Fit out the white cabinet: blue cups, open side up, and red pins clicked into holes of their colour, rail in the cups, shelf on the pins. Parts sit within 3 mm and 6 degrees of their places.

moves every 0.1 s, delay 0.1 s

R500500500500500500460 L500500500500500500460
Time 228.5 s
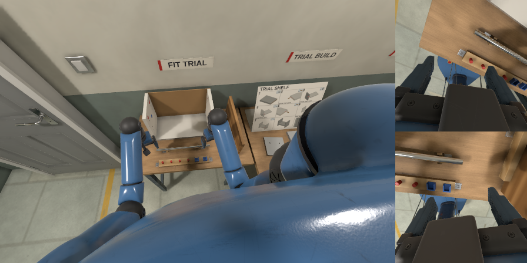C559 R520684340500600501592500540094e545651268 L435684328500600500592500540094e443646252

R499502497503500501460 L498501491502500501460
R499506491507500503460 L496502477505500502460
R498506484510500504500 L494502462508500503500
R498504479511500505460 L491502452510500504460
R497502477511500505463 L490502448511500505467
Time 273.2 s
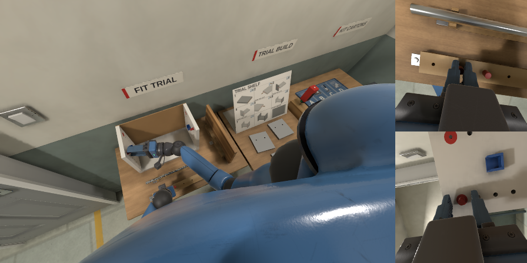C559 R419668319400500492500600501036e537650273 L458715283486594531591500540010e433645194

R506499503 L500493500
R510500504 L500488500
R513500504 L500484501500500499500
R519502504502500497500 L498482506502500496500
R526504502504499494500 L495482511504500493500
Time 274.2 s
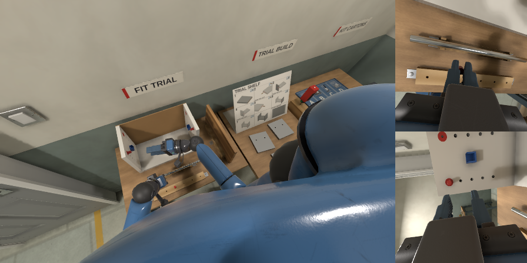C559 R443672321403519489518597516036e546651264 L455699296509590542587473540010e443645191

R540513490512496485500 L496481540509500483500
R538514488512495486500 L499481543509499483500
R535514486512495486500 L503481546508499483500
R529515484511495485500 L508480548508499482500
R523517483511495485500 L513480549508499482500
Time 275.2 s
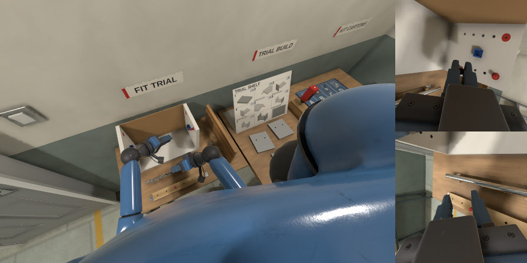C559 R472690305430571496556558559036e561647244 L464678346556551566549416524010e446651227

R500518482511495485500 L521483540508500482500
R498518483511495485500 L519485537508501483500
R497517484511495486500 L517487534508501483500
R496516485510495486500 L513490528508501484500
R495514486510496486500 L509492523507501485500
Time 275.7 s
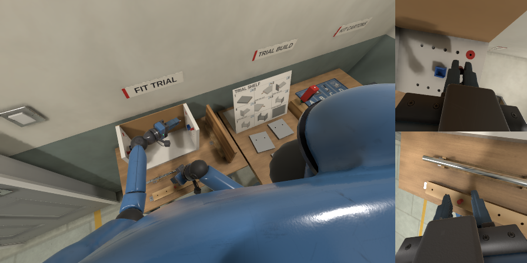C559 R472700295452587507561528574036e570646250 L474669367568519570518402509010e444648245

R495512488510496487500 L503493518506502487500
R495510489509496489500 L500495512505502490500
R496508491506497491500 L500497506503501494500
R496506493505498493500 L501499502
hold
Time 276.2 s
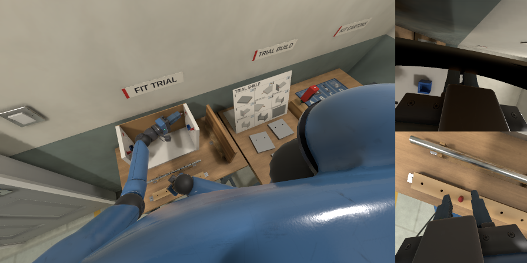C559 R470706289470594519560503580036e566648261 L476667374572500570500400500010e443644257

hold
L501500500
hold
L502500501
L507501502500501500500
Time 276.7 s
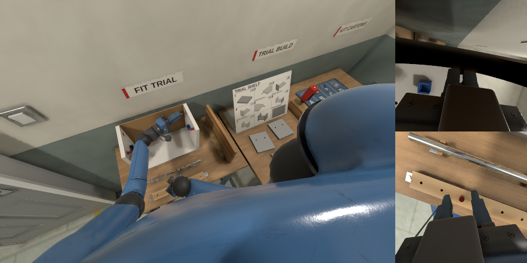C559 R469706289472594520559500581036e564649262 L476667375572500570500400500010e442644258

L512501503501501499500
L511501503
L507501502
L503501501
L502501500
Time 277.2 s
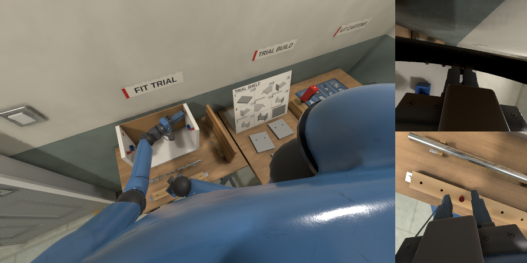C559 R469706289472594520559500581036e564649262 L480668376572499569499400499010e443643260

hold
L502500502
L504500502
L506499502
hold
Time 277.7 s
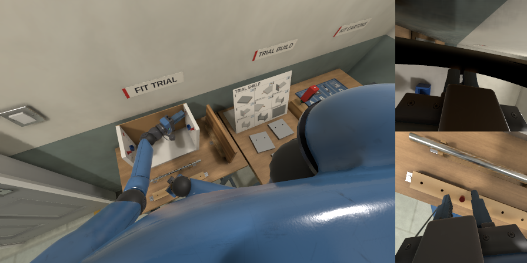C559 R469706289472594520559500581036e565649262 L481668376572499569499400499010e444642261

R501500500 L505499501
hold
hold
L509499503
L512499505
L513500505
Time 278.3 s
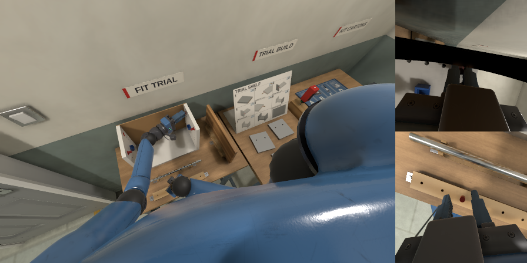C559 R469706289472594520559500581036e565649262 L482668377572499569499400499010e445642261

L514499505
R503500501500500500500
R503501501
R503505499 L507499502
R503510498 L503499501
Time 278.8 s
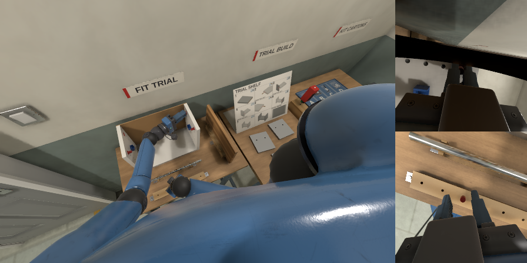C559 R470707289472594521559500581036e565649262 L483668377572499570499400499010e445642261

R503514499499500499500 L501499500
R502515499 L500499499
R501514499 L499499499
R500511500
R500506500
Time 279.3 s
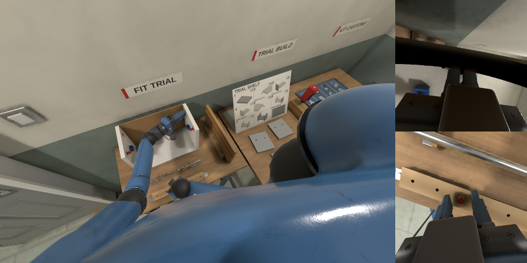C559 R470714288473594520559500581036e563649262 L482668377572499569499400499010e444642260

hold
L499499498
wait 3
R499499498
hold
hold
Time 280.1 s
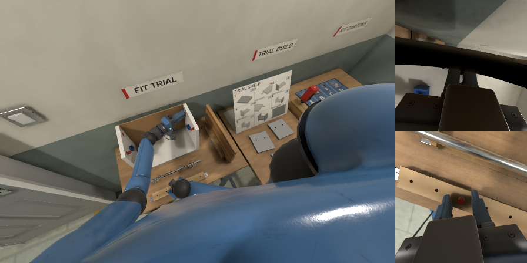C559 R469715287473594520559500581036e563649262 L482668377572499569499400499010e444642260

hold
R499500499501500500464 L498499498500501500524
hold
hold
hold
hold
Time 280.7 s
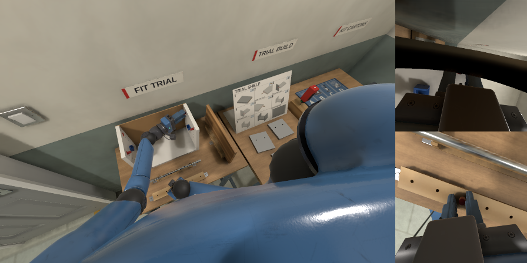C559 R469715287473594521559499581013e563649262 L482668377573499568500400500029e444642261

hold
R500498500 L498500499
R500495500 L496500498
R500491499 L493500497
R499486499 L490500495
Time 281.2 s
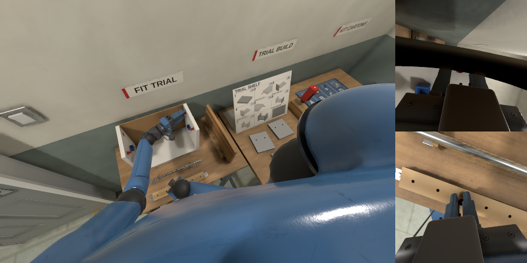C559 R469714288473594521559499581011e563649262 L480668376573499568499400499034e444642260

R500483501499500501500 L491498492500501503500
R501482505498501503500 L497495488501503508500
R502483508497502505500 L500493484501505513500
R502483510496502506500 L500492479501507516500
R501483513495503508500 L497492474502508517500
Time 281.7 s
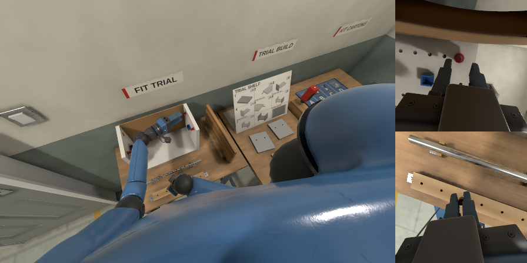C559 R470705290468593517560506580011e566648261 L478666370576509564514401498034e443645255

R501484516494503509500 L494493470502508517500
R500485517493504509500 L491493468502509516500
R499484518493504510500 L487494466502510516500
R499484520493504511500 L484496465502510516500
R498485522492505511500 L483498464502511516500
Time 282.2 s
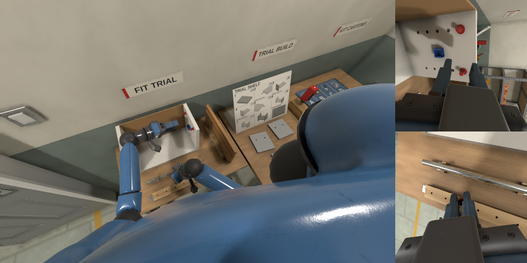C559 R470696299453588508562526573011e566648254 L473662352579532552543410490034e442648245

R496485522492506512500 L482499463502511515500
R494485523492506512500 L481500462502511515500
R492485524492505512500 L481502462503512516500
R489485524491505512500 L481504463503512516500
R486485523491506513500 L483507464502511515500
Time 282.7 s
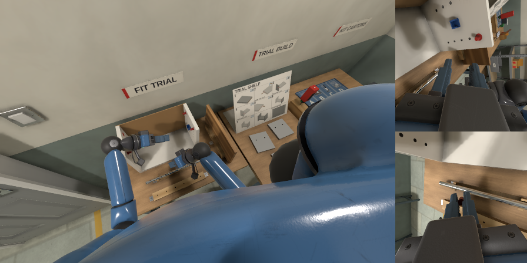C559 R467688312435576501560551561011e559649251 L462662332575554539565428475034e442650236

R483485523491506513500 L485509465502511515500
R479485523491505512500 L488512467502512515500
R475485522491505511500 L491514469502512515500
R470485521491506512500 L494518473503512516500
R467485520490505512500 L498522476503512515500
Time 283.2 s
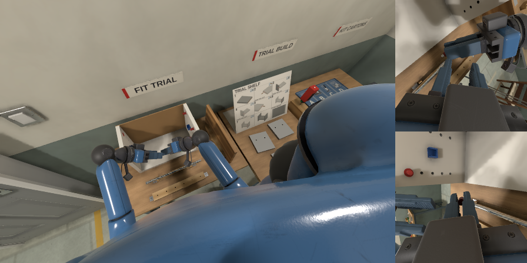C559 R455680324419559496551574544011e549651260 L455669314563573527576450458034e444651228

R465485518490505512500 L501525479502512515500
R463485517491505512500 L503527483502512515500
R463485516491504512500 L506528486502512515500
R463486516490503512500 L508529488502512515500
R465488516491503512500 L508529492503511515500
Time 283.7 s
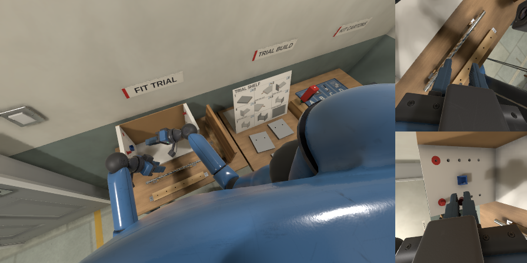C559 R435671334408538495535590525011e540650273 L457683304545587518575474439034e448651218

R467490516491503512500 L509530496503511515500
R470492514491502512500 L510528499502511515500
R473494513492501512500 L511526501502512515500
R478496512493501511500 L511524504502512515500
R483498511494501510500 L511522508502511515500
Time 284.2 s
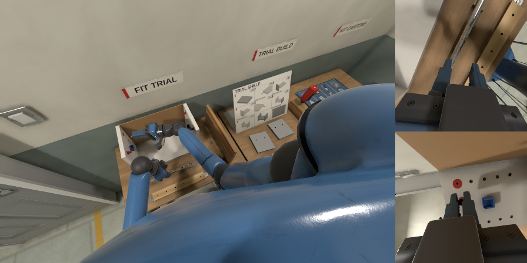C559 R418667342401515493514599508011e529647285 L462699303522596515564498423034e446650215

R488500510495500509500 L510518510502511515500
R494502508496500508500 L508514511501511514500
R498502505498500505500 L507511511501511513500
R499501502499500502500 L505508511501510512500
R498499500 L503504507501507509500
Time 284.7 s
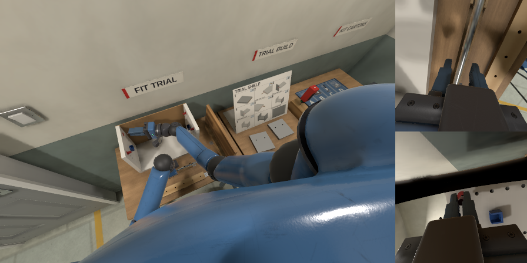C559 R414667346400501493501600500011e522644292 L467708308498599515544515411034e446651222

hold
L500500500
hold
hold
hold
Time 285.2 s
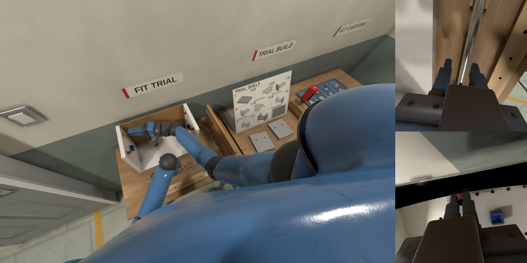C559 R413667346400500493500600500011e522643293 L467708310493598516539517410034e447651224

hold
R501500501
hold
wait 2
R495499497
R490499495500500501500
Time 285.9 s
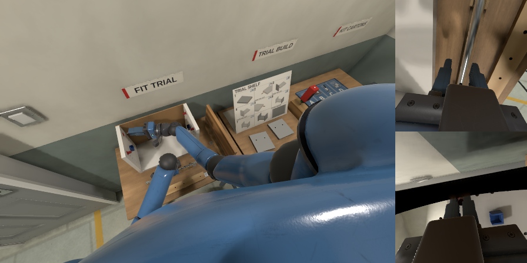C559 R413667347400500493500600500011e522643293 L467708310494598516540517410034e447651224

R491499495
R494500497
R497501498
hold
R499501499
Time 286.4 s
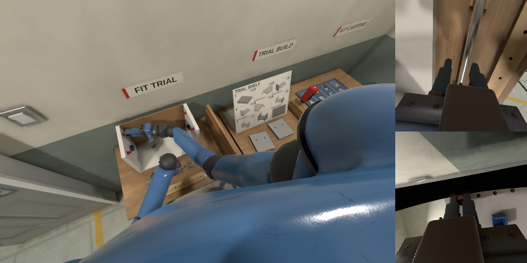C559 R410667345400500493500600500011e520643293 L467708310494598516540517410034e447651224

R498500500
R496499499
R494499497
hold
hold
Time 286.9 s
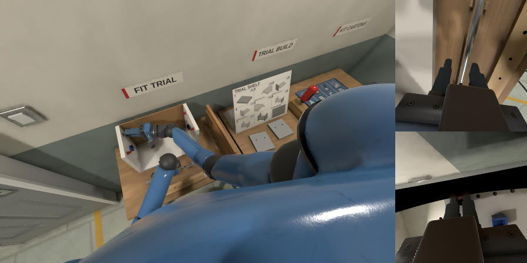C559 R409667344400500493500600500011e519643293 L467708310493598516540517410034e447651224

hold
R493499496
R489500495
R488500494
R488499494 L499500499
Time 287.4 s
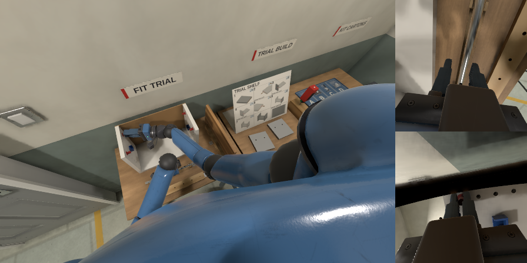C559 R407668344400499494499600500011e518642293 L466708310493598516539517410034e446651224

hold
L498501499
R494499497 L498505497
R498499498 L498511496500500500500
R500499499 L499515496
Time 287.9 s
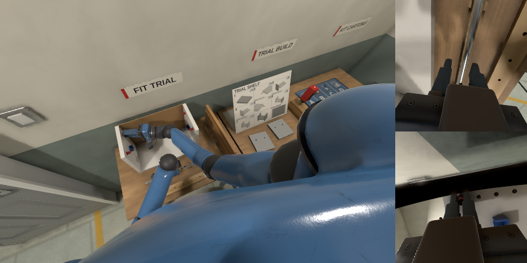C559 R407667344400500494500600500011e518642293 L467710309493598516539517410034e446651224

R502499500 L499516498
R502499500 L500514499
L501511500
L501506500
hold
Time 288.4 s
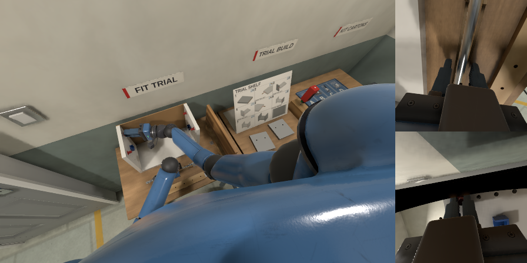C559 R408667344400500493500600500011e519642293 L467717309493599516539517410034e447651224

L500500499
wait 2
L501500500500499501500
R503499501500500500534 L501500500500499501466
L501499500500500500500
hold
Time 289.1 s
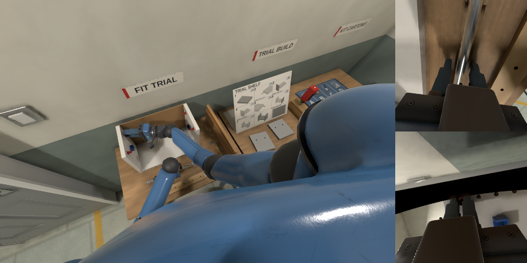C559 R408667344400500493500600500011e519642293 L467718309492598516540518410034e447651224

hold
hold
R502500500
hold
hold
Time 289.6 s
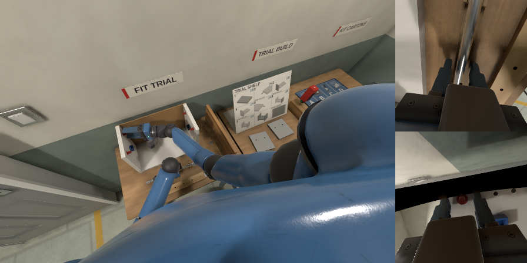C559 R408667344400500493500600500045e519642293 L467718309493598516540518410034e447651224

hold
L500500500
hold
hold
R502499500 L500499499
R504499501 L500496499
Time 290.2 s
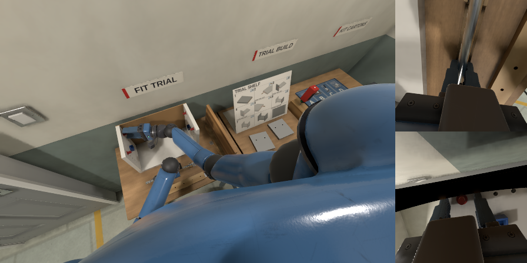C559 R408668344400500493500600500045e519642293 L467718309493598516540518410015e447651224

R507500503 L500490499
R511500504 L501483500
R514497503501501498500 L500480501
R516492501503502494500 L499479503501500501500
R520488500505502489500 L497479506503500501500
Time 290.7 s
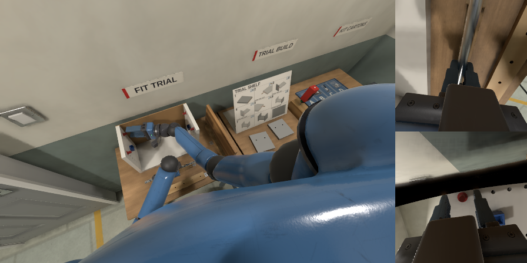C559 R413667346400501494501600500045e522644292 L467711309493598516540518410015e447651224

R526485501506502486500 L497479509503500501500
R534483503507502484500 L495480510503500501500
R540483504507501483500 L494480513504500501500
R545483506507501483500 L494481515504500501500
R548483507507500483500 L494481516504500502500
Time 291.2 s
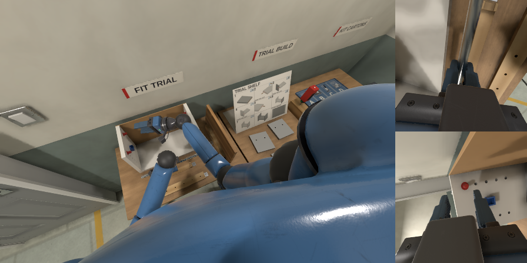C559 R429659347404528499527595511045e533648283 L465700314491597522539523411015e447651225

R551483508507500482500 L493481517504500502500
R553485508508500482500 L492482519504500502500
R554487508508499482500 L492482520504500502500
R554490508507499482500 L492483520504500502500
R555493509507499482500 L492483521504500502500
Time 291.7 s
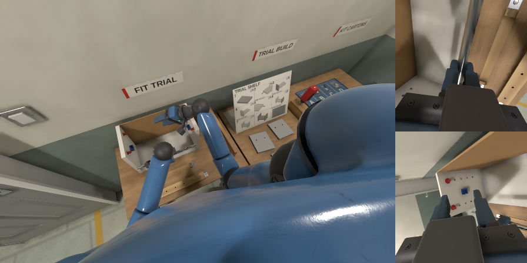C559 R457650351418557506557579524045e537649282 L461690324488595529538531413015e449650231

R557497509507499482500 L491484521503500502500
R557501509507499482500 L491485521503500501500
R557507509507499482500 L491487521503500501500
R556514509507498482500 L491488520503500502500
R555519508507498482500 L492489519503500502500
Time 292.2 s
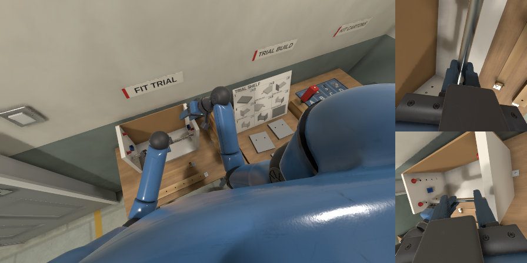C559 R489650356441579516579552532045e540649284 L456682335486593534537537415015e450649240

R554523508507499481500 L493491517503500501500
R552527507507499481500 L493494516502500501500
R548528507506498482500 L493496514502500501500
R543527506506498483500 L495498511
R537524505505499485500 L496500508501500501500
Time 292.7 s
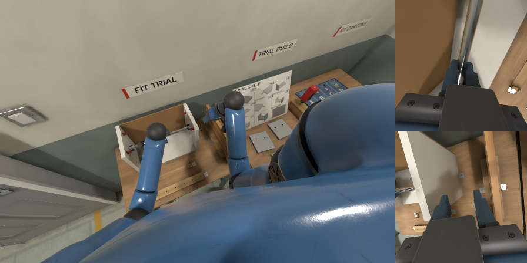C559 R517662361470592526591519538045e544650278 L452678345483591538536542417015e450647247

R529521504504499488500 L498501506
R519515503502499492500 L499501503
R508506501501499496500
R502501500
hold
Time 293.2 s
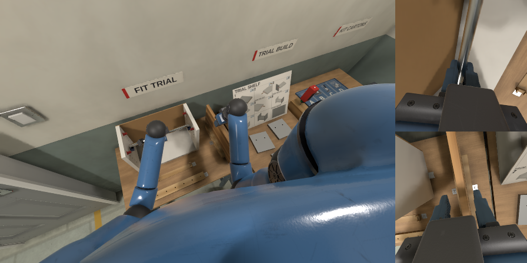C559 R531671363486594531592500540045e545651272 L451679348482590539536543417015e450647249

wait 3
L500500499
hold
L499499499
hold
hold
R500504500 L500502501500500499500
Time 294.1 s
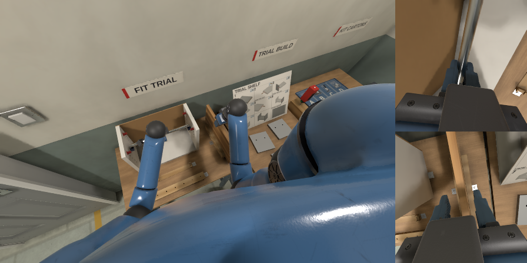C559 R531671363487594531592500540045e545651272 L450679347482590539536543417015e450647248

R500508500 L500504501
R500513500 L499504500
R501516500 L499503499
R501518500 L501503500
R500518500 L502503500
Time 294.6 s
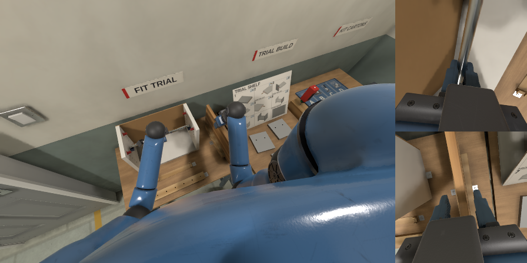C559 R531677363487594531592500540045e545651270 L450681348483591539536542417015e450647248

R500518500 L501505500
R500518500 L500507500
R500518500 L499508500
R500516500 L499507500
R500513500 L500505500
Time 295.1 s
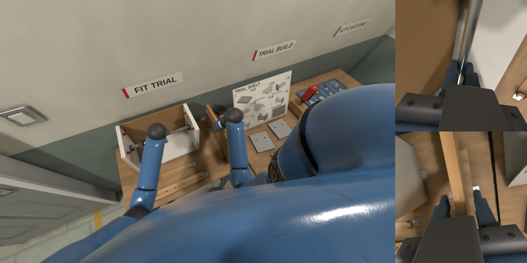C559 R531687363487594531592500540045e545651267 L450684348483591539537542417015e450647248

R500509500 L500502500
R500504500 L500501500
hold
R500500499
hold
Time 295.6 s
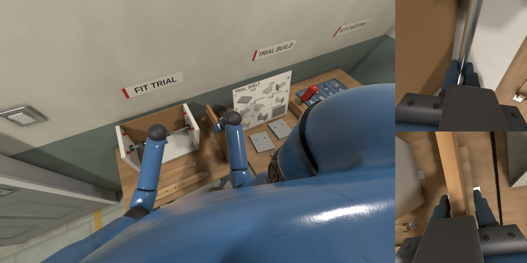C559 R531691363487594532592500540045e545651266 L450685348483590539536543417015e450647247

R500500500
hold
R500500501500500500460 L500501500500500499519
R500500500500500500460
R500500500500500500460
hold
R500499500500500500471
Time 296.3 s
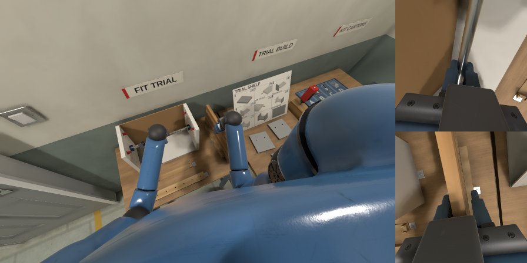C559 R531691363487594532592500540029e545651266 L450685348483591539536542417015e450647247

hold
hold
hold
hold
hold
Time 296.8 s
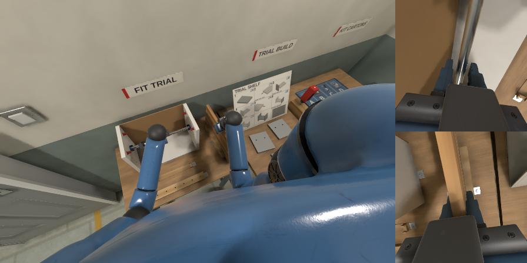C559 R531691363486594531592500540020e545651266 L450686348483591539537542417034e450647247

R500498500 L501498499
R500495500 L501496498
R500489500 L501492496
R500482500 L502487494
R500476499 L502485491
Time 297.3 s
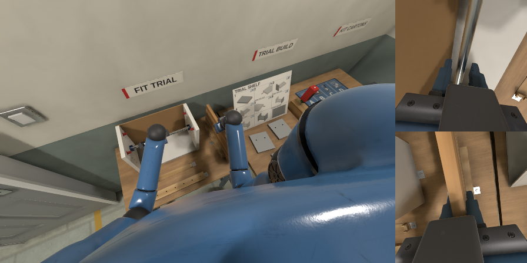C559 R531690363487594531592500540020e545651266 L450684347484591539537542417034e450647246

R500469499501500500500 L500486487
R499466500504498497500 L497489482
R498467500508493493500 L495492479
R496469499510490491500 L493494477
R494468498511489491500 L491495475
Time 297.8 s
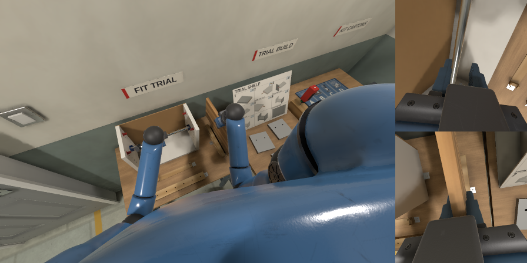C559 R531675363490593536589492544020e545651268 L450677339484591539537542417034e449649241

R492468497512489490500 L490496473
R491469497512489490500 L490497472
R489470496512490490500 L489499472
R487470496512490490500 L489500472
R485471495512489490500 L489500472
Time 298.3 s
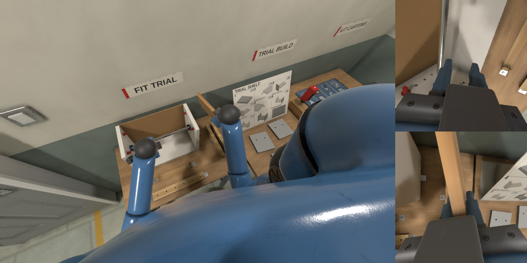C559 R527659362498584554575466557020e546651264 L445676325484591539537542417034e447651227

R483473494512489490500 L489500472
R481475493512489490500 L489501473
R479476493512489491500 L489501475
R477478491512489491500 L490501476
R475480490513489492500 L490501477
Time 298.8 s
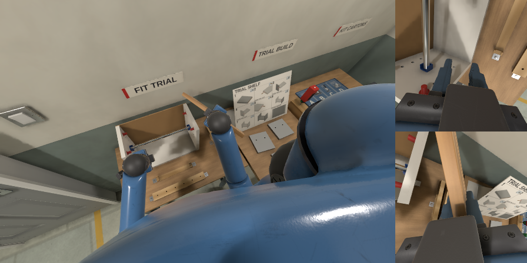C559 R517645359499570571553440560020e548651260 L439676310484591539537542417034e446650212

R472483489513488493500 L491502478
R470487487513487493500 L491502480
R468491486514487494500 L492501482
R466495487513487495500 L493501484
R465498488513486496500 L494502485
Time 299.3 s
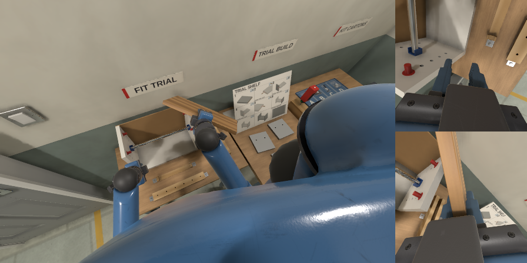C559 R501637353490551585531420552020e556650255 L434677299484591539537542417034e448648200

R463500489513486497500 L495501487
R462503489513487497500 L495501489
R461505490513487498500 L496501491
R461508490513486498500 L497501492
R462509490514486498500 L497500493
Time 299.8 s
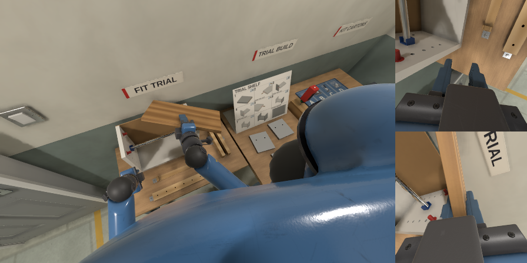C559 R480638347469531590514408537020e562649255 L431678292484591539537542417034e450646193

R464511491514487498500 L497500494
R466512492513487498500 L498500496
R468512493513486498500 L499500497
R471513494513486498500 L499500497
R476515495512487499500
